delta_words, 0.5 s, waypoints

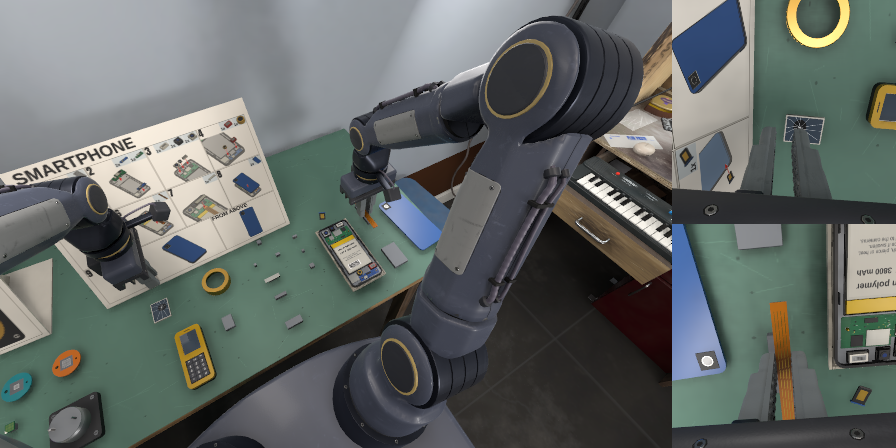R 68 583 455, 0 100 0, -87 0 -50, 11. L -355 551 264, 1 100 0, 50 0 -87, 12. Base. Camera 638, 0 82 58, 100 0 0

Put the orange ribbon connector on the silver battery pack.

R left 19 up 2 near 103 tipaway 0 close 3 L right 0 tipaway 0 B500500500
